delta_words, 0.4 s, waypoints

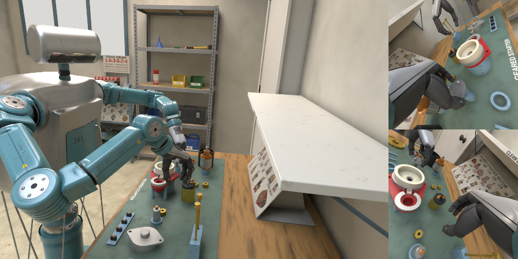R -39 389 703, 0 100 1, 81 -1 59, 37, tips 15 21 124, 24 72 125, 6 73 125. L -53 435 973, 2 100 -2, -52 3 85, 31, tips 15 -14 124, 16 -77 125, 6 -44 67. Base. Camera 1327, 1 30 96, 100 -4 0

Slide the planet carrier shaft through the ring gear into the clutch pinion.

R right 0t500500501i500500501m500500501 L up 5 close 15t502475495i502525494m500500496 B500500500
